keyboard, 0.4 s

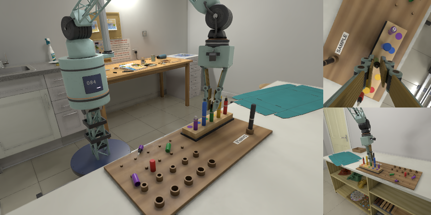R 197 318 756, -5 99 -9, -85 0 52, 15. Base. Camera 440, -2 39 92, 100 5 0

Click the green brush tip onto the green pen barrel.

> z11
